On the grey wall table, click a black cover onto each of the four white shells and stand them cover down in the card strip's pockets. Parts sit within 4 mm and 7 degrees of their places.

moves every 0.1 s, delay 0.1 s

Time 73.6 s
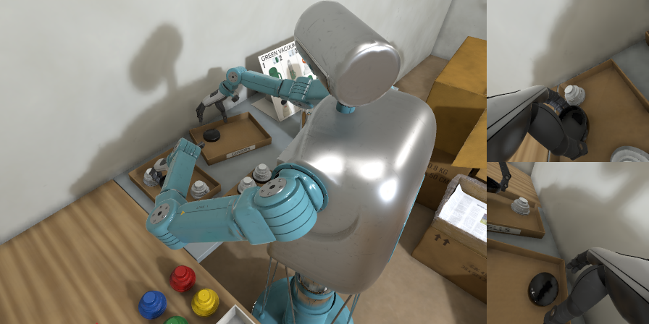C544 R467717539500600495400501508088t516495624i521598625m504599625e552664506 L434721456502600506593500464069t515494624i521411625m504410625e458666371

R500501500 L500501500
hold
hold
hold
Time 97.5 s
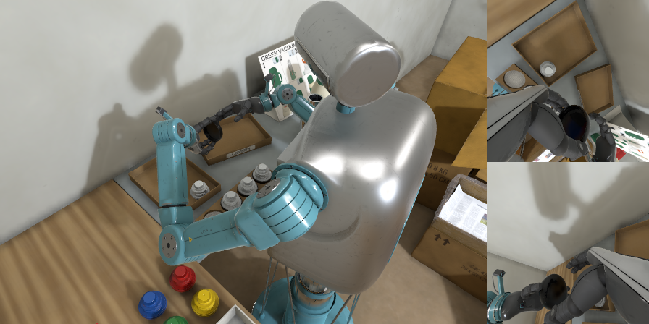C544 R486668475440503420428542555088t515495624i521599625m504599625e591695479 L473671463559515580517402505069t515495624i521411626m504411625e463675365

R512509519509505493500 L486514502495510516500
R512509519509505493500 L486514502495510516500
R511509518509505493500 L486515503495510515500
R510509519509505493500e508495506 L487515503495510515500
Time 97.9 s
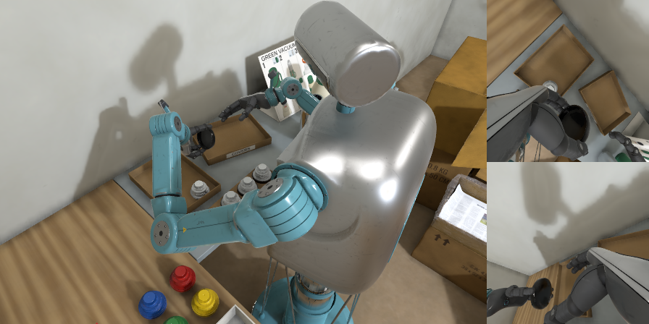C544 R490673484436519426437542566088t515495624i521599625m504599625e596693484 L467678464564535568541409508069t515495624i521411626m504411625e459669368

R511509518509505493500 L487515503495510516500
R511509518509505493500 L487515502494509516500
R511509518509505493500 L487515502494509516500
R511509518510505493500 L487515503495510516500
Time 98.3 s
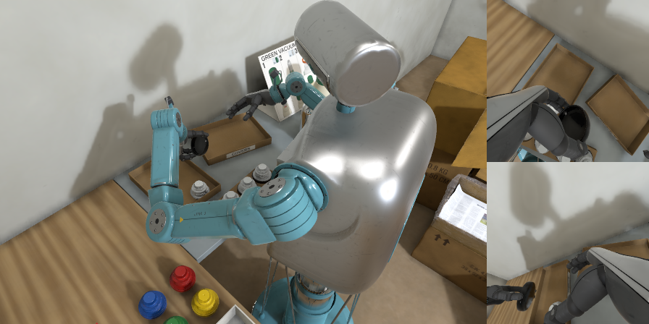C544 R495677492433536435446538575088t515495624i521599625m504599625e600690487 L461685464563555555562422507069t515495624i521411626m504411625e457664372

R510509518510505493500 L487515503495510515500
R510509518509505493500 L487515502495510515500
R511509518509505493500 L488515503495510516500
R511509518509505493500 L488515503495510516500
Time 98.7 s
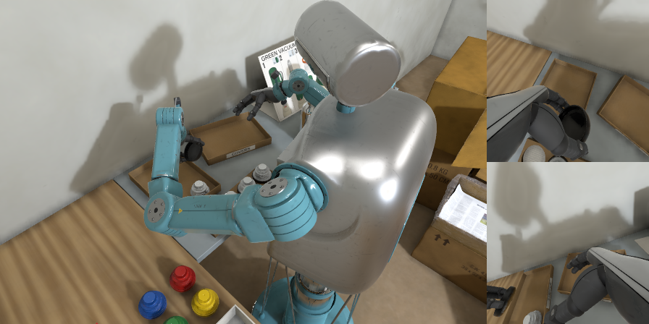C544 R500682500433551446456532584088t515495624i521599625m504599625e604688490 L455693465556572541579438502069t515495624i521411626m504411625e456661375

R510509518509505492500 L488515503495510516500
R510509518509506492500 L488516502495509515500
R510509518509506493500 L488516503495510515500
R510510518509505493500 L488515503495510516500
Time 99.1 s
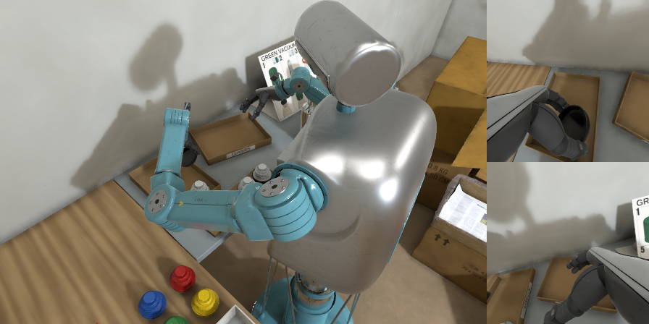C544 R504686509436565459466525591088t515495624i521599625m504599625e606685492 L449700466542586528590458493069t515495624i521411626m504411625e456659378

R510510518509505493500 L489515503495510516500
R510510517509505493500 L489517502494510516500
R510510517509505493500 L489517502495510515500
R510510518509505493500 L489517502495510515500e501498504
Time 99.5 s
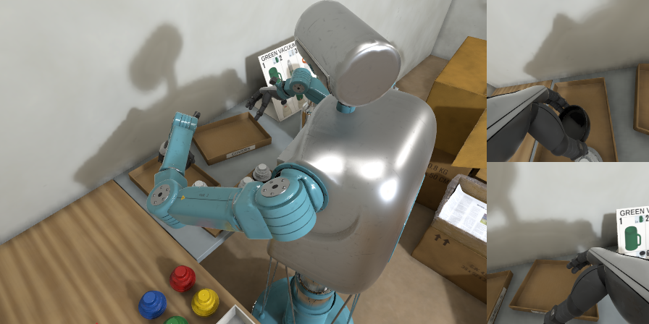C544 R509691517441576473475515596088t515495624i521599625m504599625e608684493 L444707466524596515596479481069t515495624i521411626m504411625e457659381

R510510517509505493500 L489518502496509514500
R509509516509505493500 L488520502496507512500
R507507513507504494500 L489523501497505508500
R505505510505503496500 L490522501499503504500
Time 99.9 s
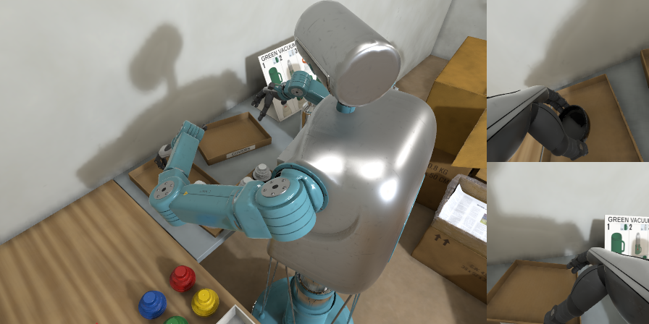C544 R514695525448584487483504599088t515495624i521599625m504599625e610683494 L438715467505600506595497470069t515495624i521411626m504411625e459659383

R503503505 L493515500500501502500
L497508500
L499503500
R500500500
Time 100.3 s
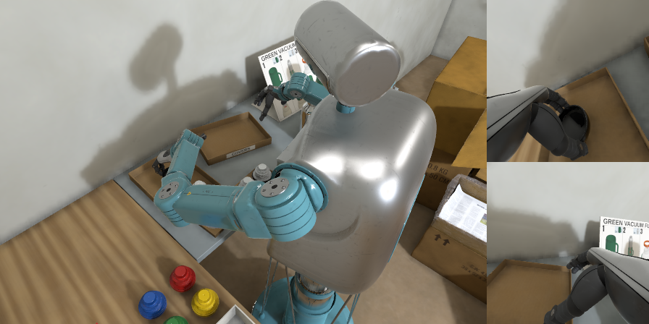C544 R515697528450587492486501599088t515495624i521599625m504599625e610683494 L435722467501600505594500467069t515495624i521411626m504411625e460661384

L500500500
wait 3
L500502500499500499500
L500506500
L500511501498500498500
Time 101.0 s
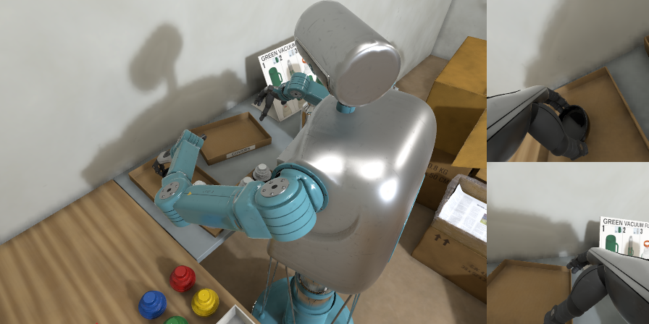C544 R515697528450586492486501599088t515495624i521599625m504599625e610683494 L435723467502600504594500467069t515495624i521411626m504411625e461661384

L500516500498500498500
L499517500498500499500
L500515500
L500510500
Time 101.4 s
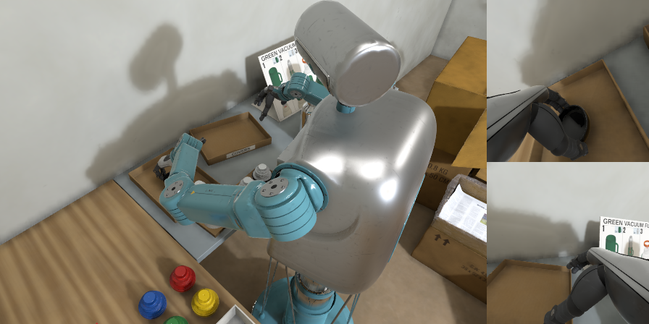C544 R515697528450587492486501599088t515495624i521599625m504599625e610683494 L435729467504600501594496467069t515495624i521411626m504411625e463663386

L500505500
L500502500
hold
hold
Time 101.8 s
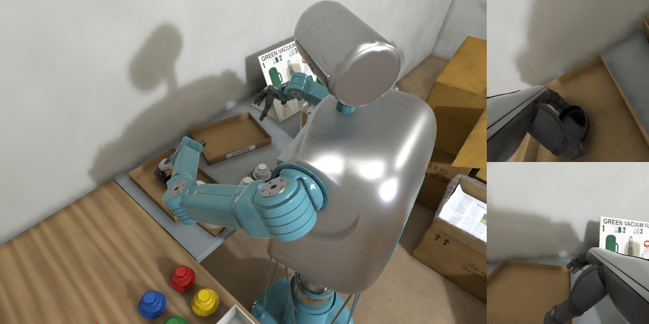C544 R515697528450586492486501599088t515495624i521599625m504599625e610683494 L435731467504600501594496467069t515495624i521411626m504411625e464664387

hold
Lt500491500i500505500m501503500
Lt500499500i500501500m500501500
Lt500501500i500499500m500499500
Lt500501500i500498500m500498500
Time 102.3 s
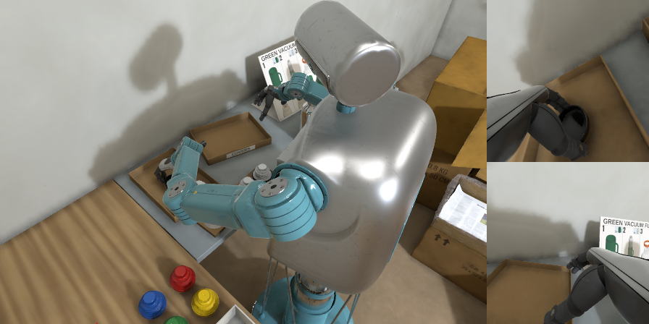C544 R515697528450586492486501599088t515495624i521599625m504599625e610683494 L435731467504600501594496467071t515496624i521410625m504410625e464664387

Lt500502500i500498500m500497500
Lt500502500i500497500m500497500
L500497500t500508500i500493500m500494500
L500493500t500506500i500495500
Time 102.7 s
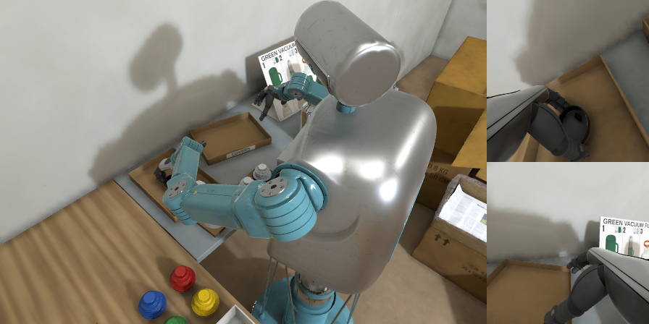C544 R515697528450586492486501599088t515495624i521599625m504599625e610683494 L435731467504600501594496467077t515499624i521407626m504407625e464664387

L500484500
L501475499501499500500e489489494
L504471497503496500500
L509473495505494500500
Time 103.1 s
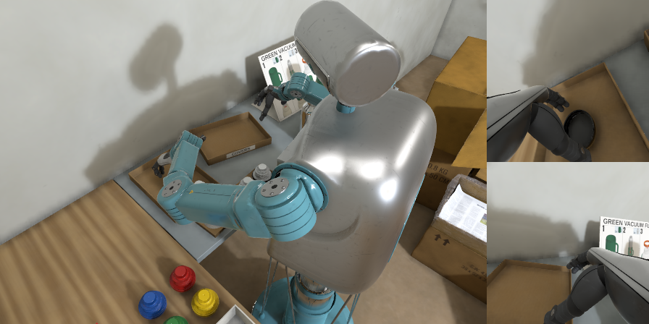C544 R515697528450586492486501599088t515495624i521599625m504599625e610683494 L435723467504600503595497468087t515504624i521403626m504402625e462662386

L513481492507490501500
L517489489509487501500
L520493488511485500500
L520494488511485500500
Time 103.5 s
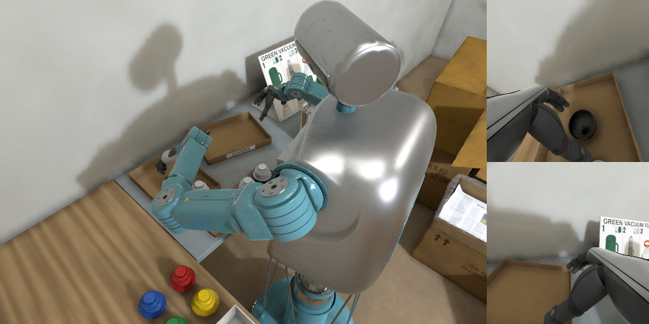C544 R515697528450586492486501599088t515495624i521599625m504599625e610683494 L441716464501599515599501484087t515504624i521403626m504402625e459662380

L521494489511485501500e503512490
L521494489511484501500e505512492
L521495488511484501500e507513494
L521495488511485501500
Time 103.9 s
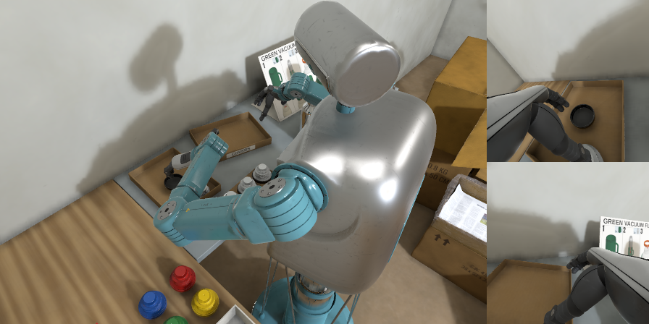C544 R515697528450586492486501599088t515495624i521599625m504599625e610683494 L450713459495595532600503508087t515504624i521403626m504402625e460668375

L521497489511486501500
L521499489510486501500
L519503490507489500500
L516506492505493500500
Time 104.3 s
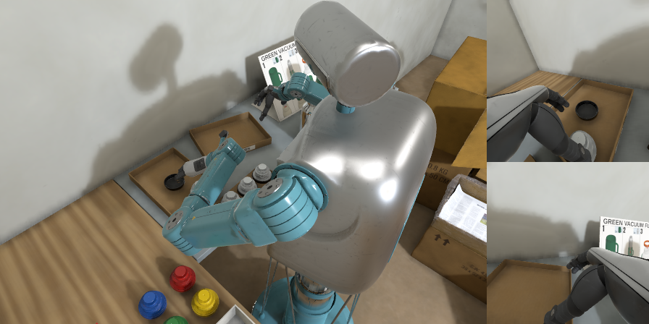C544 R515697528450586492486501599088t515495624i521599625m504599625e610683494 L458711454486588544596501528087t515504624i521403626m504402625e465674372

L511507495502496500500
L506505497
L502503499500500500500
hold
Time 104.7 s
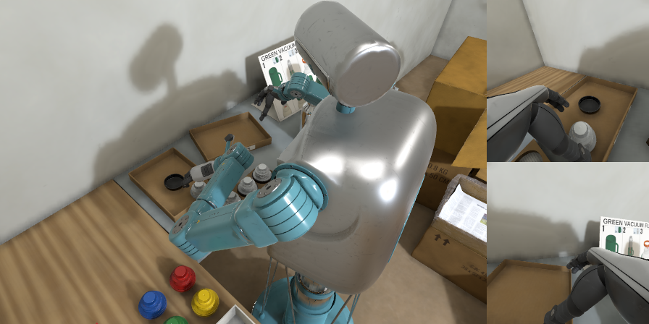C544 R515697528450586492486501599088t515495624i521599625m504599625e610683494 L462714453483587546594500533087t515504624i521403626m504402625e468678372

hold
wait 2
L498501502t500494500i500505500m500505500
L496504504
L494510506t500494500i500504500m500505500e500498504
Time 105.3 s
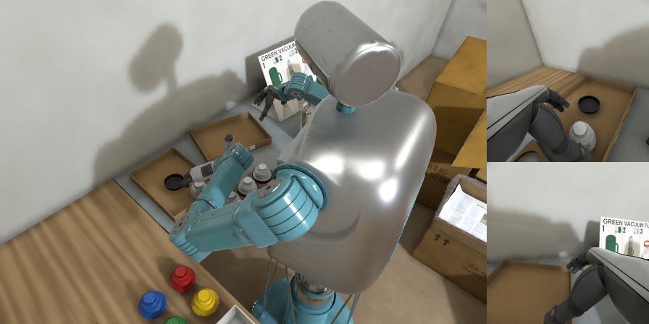C544 R515697528450586492486501599088t515495624i521599625m504599625e610683494 L462714453483587547594500533081t515501624i521405626m504405625e468678372

L492517508t500495500i500504500m500505500
L493522507t500498500i500501500m500501500
L497525503t500487500i500508500m500504500
L499523501t500499500i500501500m500502500
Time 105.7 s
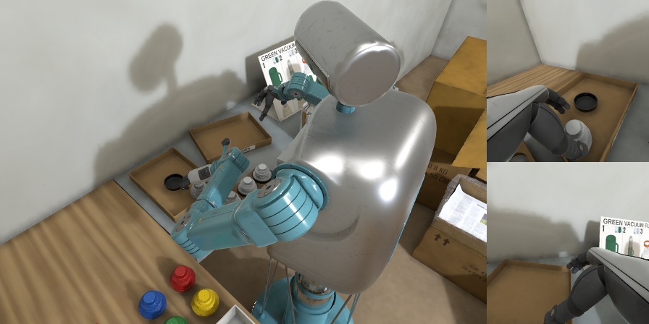C544 R515697528450587492486501599088t515495624i521599625m504599625e610683494 L459722456484587546594500533072t515496624i521409626m504409625e469679373

L500519500t500491500i500506500m500504500
L500512500t500505500i500499500m500501500
L500506500t500504500
Lt500505500
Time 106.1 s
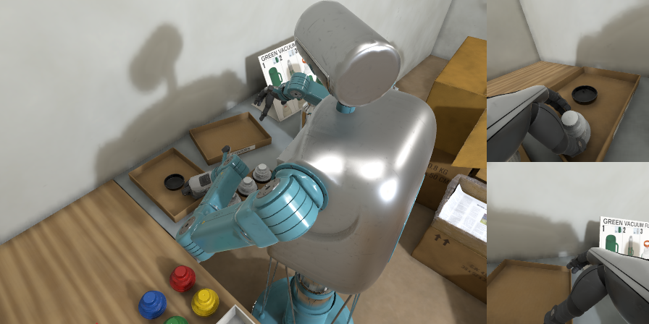C544 R515697528450586492486501599088t515495624i521599625m504599625e610683494 L459729456484587547594500533063t515491625i521414626m504412625e472681373

L500501500
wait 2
Lt500497500i500502500m500503500
Lt500495500i500504500m500505500
hold
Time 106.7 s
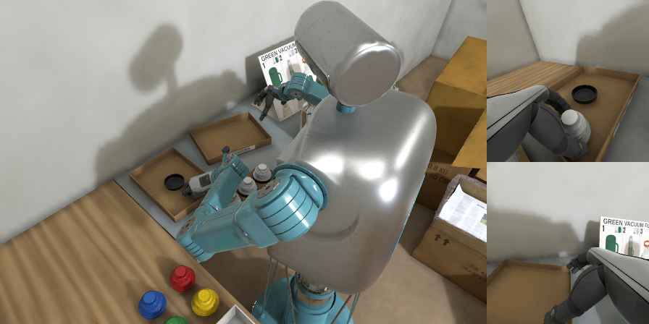C544 R515697528450586492486501599088t515495624i521599625m504599625e610683494 L459729456484587547594500533065t515493624i521413626m504413625e472681373

Lt500496500i500504500m500505500
Lt500496500i500504500m500505500
Lt500496500i500504500m500505500
Lt500496500i500505500m500505500
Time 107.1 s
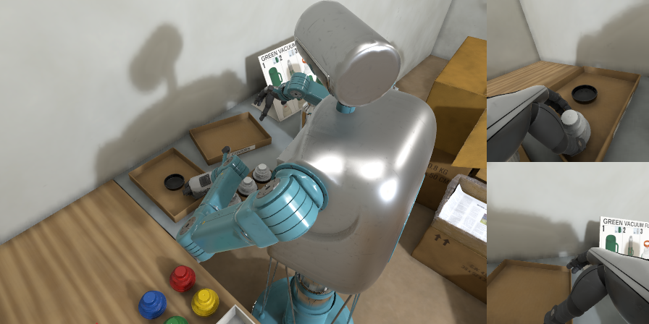C544 R515697528450586492486501599088t515495624i521599625m504599625e610683494 L459729456484587547594500533054t515488625i521418626m504420625e472681373

Lt500501500i500505500m500499500
L500499500t500501500i500501500m501500500
L500497500t501483498i500510499m500505499
L500489500t503464491i499520495m500512497e495495501
L500480500t504453484i499529492m500516496e492492501
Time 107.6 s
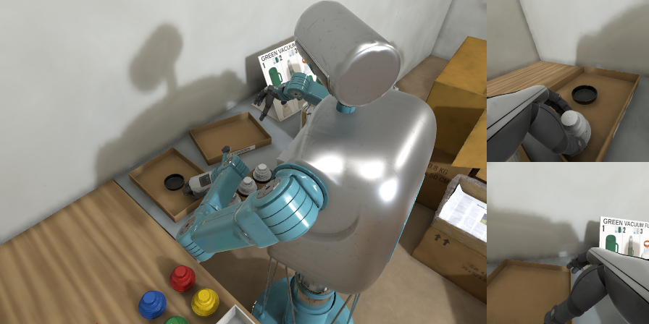C544 R515697528450586492486501599088t515495624i521599625m504599625e610683494 L459729456484587547594500533051t515487625i521421626m504421625e472681373

L499471500500501500500i499529492e490491501
L496467501500503500500t504455483i499531490m501519495e488489499
L491472504500508500500e485487496
L485481506500512500500
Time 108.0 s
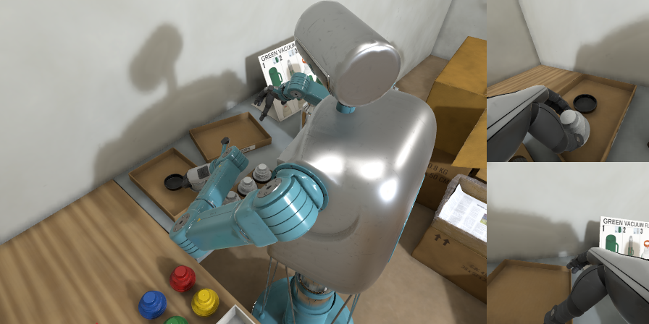C544 R515697528450586492486501599088t515495624i521599625m504599625e610683494 L458718456484587547595500531044t515482624i521423625m504423625e468677373

L481490507500515500500
L479494508500518500500
L478496508500519500500
L477497509500519500500
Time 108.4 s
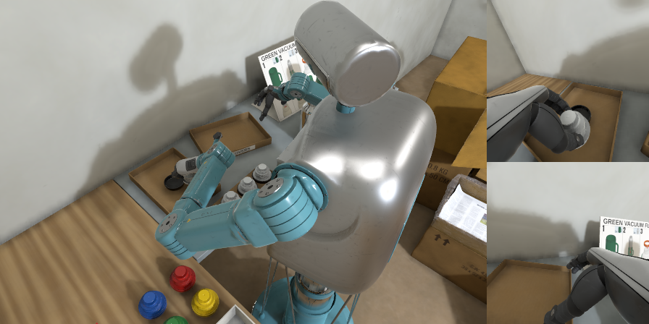C544 R515697528450586492486501599088t515495624i521599625m504599625e610683494 L451712459495587549599500510043t515482624i521424625m504424625e461672368

L477498509500519500500e486483488
L477498509501518500500e487482490
L479501508501517500500
L480506508500514500500
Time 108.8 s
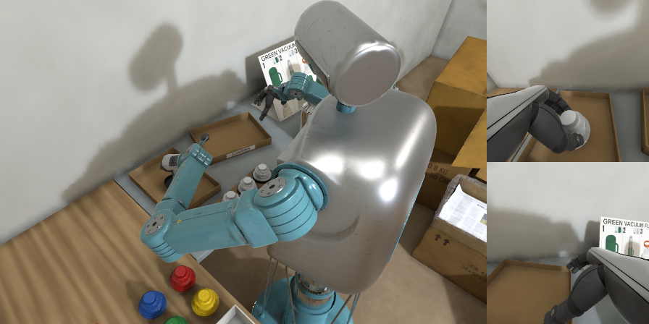C544 R515697528450586492486501599088t515495624i521599625m504599625e610683494 L442711463508587549598501482043t515482624i521424625m504424625e455665363

L484512506500509500500
L488516505501505500500
L493513503
L496508501
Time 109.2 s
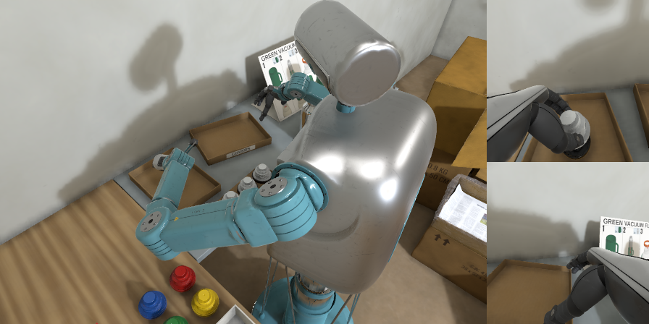C544 R515697528450587492486501599088t515495624i521599625m504599625e610683494 L435715466516587547595501468043t515482624i521424625m504424625e454663363

hold
hold
hold
hold
hold
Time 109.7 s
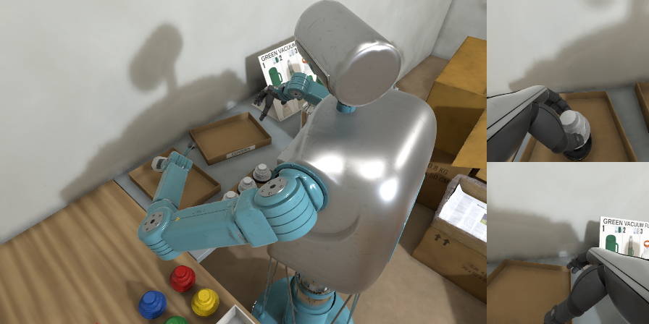C544 R515697528450586492486501599088t515495624i521599625m504599625e610683494 L434717467516587547595501467043t515482624i521424625m504424625e455664363

L500501500498500500500
L501502501497500501500
L501504501496500503500
L500508501495500504500
L500513501496500502500
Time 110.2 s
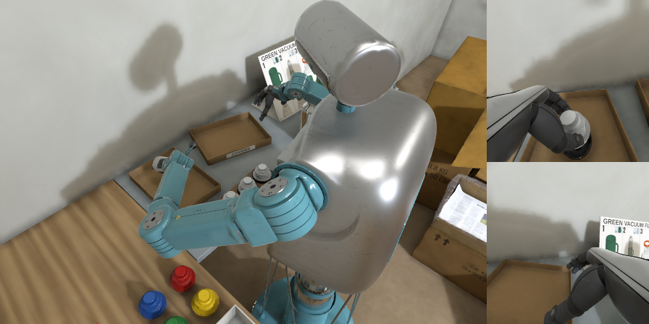C544 R515697528450586492486501599088t515495624i521599625m504599625e610683494 L435719467514589544594501467043t515482624i521424625m504424625e455664365

L500517500498500501500
L500518499
L501516500
L500513501500500500500e502503504
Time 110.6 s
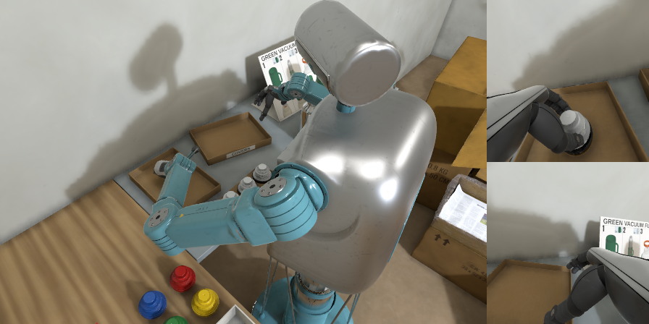C544 R515697528450586492486501599088t515495624i521599625m504599625e610683494 L434725467512591540594502467043t515482624i521424625m504424625e457666367

L500514499
L500516499t502456483i500530491
L500516499t503456483m500516495
L501516499
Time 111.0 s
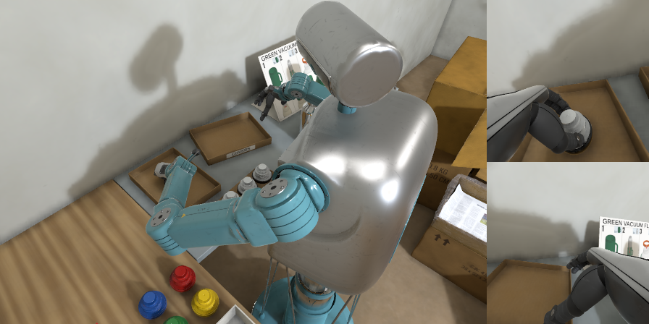C544 R516697527450586493486501599088t515495624i521599625m504599625e610683494 L434727467511590542594503467043t517482624i521425625m504425624e457666368

hold
hold
L501514498
L501511498
L501503498
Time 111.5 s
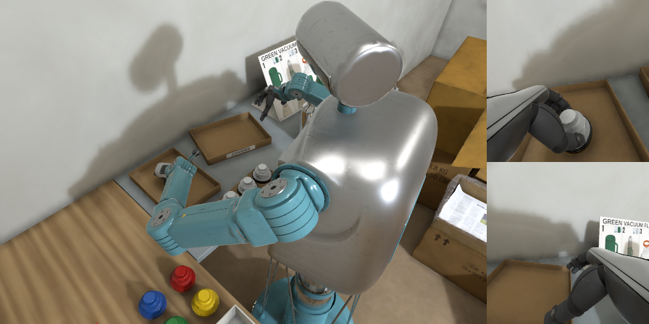C544 R516697527450586492486501599088t515495624i521599625m504599625e610683494 L434727467511590542594504467042t517483624i523426625m504425624e457667368

L501492498
L501478499
L501465499e489483495
L506465494
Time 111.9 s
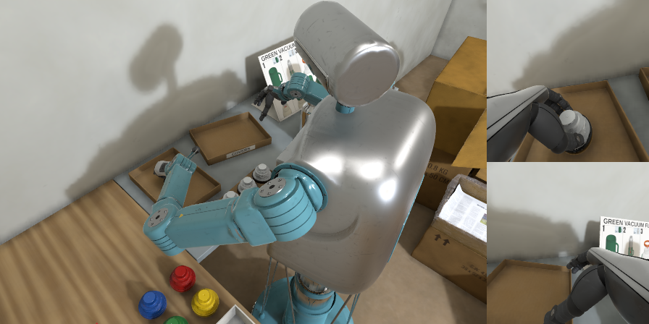C544 R515697528450587492486501599088t515495624i521599625m504599625e610683494 L435723467512591540594502467042t516482624i523425625m503425624e456665367

L511470488500501500500
L520479479
L529488470500502500500
L534494464500503500500t505456483e498500467
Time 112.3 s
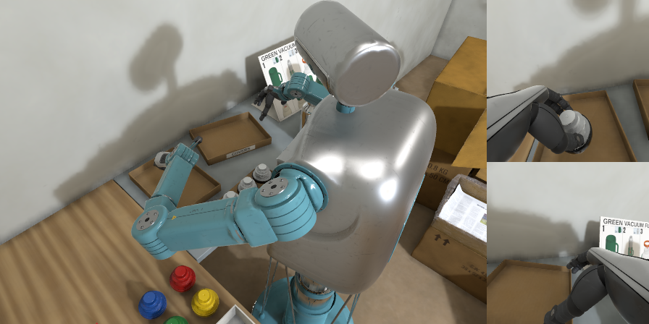C544 R515697528450586492486501599088t515495624i521599625m504599625e610683494 L439710461512591541594503467042t516482624i523425625m503424624e452660360

L536496463e499500467
L537497462500503499500e501501469
L537498462499503499500e503502469
L537498462499503500500e506502471
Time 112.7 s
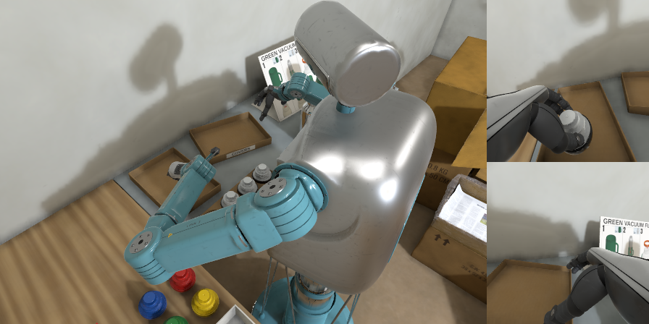C544 R515697528450586492486501599088t515495624i521599625m504599625e610683494 L454708446513590541593503463042t516482624i523425625m503425624e452661346

L536500464e507503473
L530508469500502500500e508506476
L524516475500502499500e509508480
L517521483e509509486
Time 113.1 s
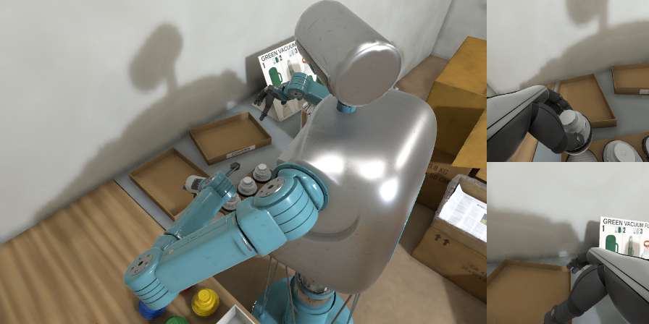C544 R515697528450586492486501599088t515495624i521599625m504599625e610683494 L469708430514591540592504460042t516482624i523425625m503425624e455663335

L510522490
L505518495
L502510498
hold
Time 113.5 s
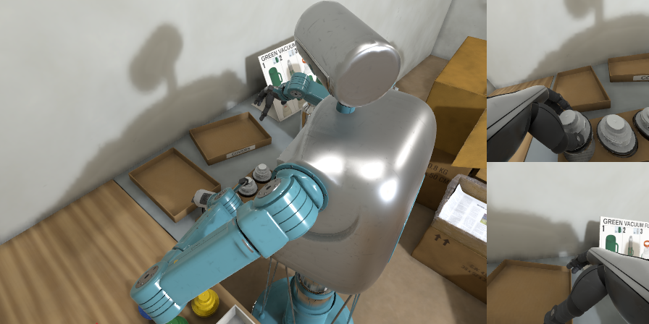C544 R515697528450586492486501599088t515495624i521599625m504599625e610683494 L474717425515591540591503459042t516482624i523425625m503425624e458666330

L500501500
hold
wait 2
L500502500499500501500
L499506500
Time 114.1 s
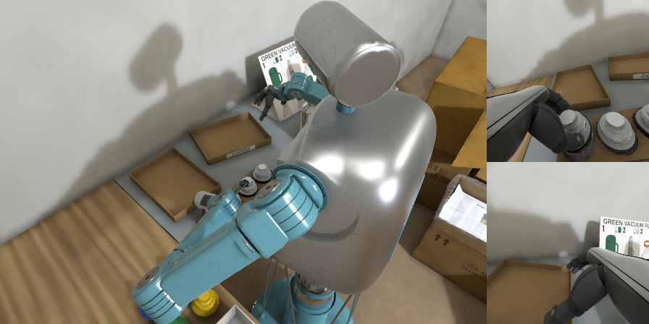C544 R515697528450586492486501599088t515495624i521599625m504599625e610683494 L474718425515591540591503459042t516482624i523425625m503425624e458667330

L499512500499500501500
L500516500
L501517500499500500500
L501514499t506455483m501517495
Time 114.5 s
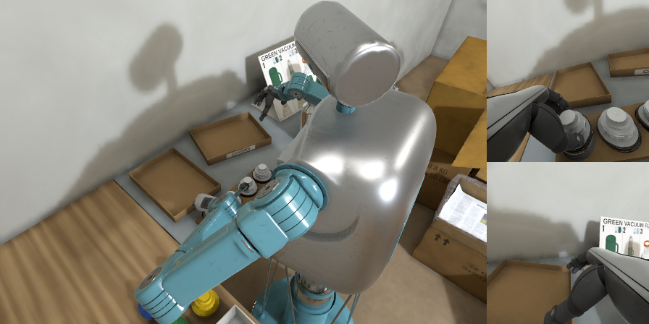C544 R515697528450586492486501599088t515495624i521599625m504599625e610683494 L474722425514591538591503459042t516482624i523425625m503425624e459668331

L500510499
L500506500
hold
hold
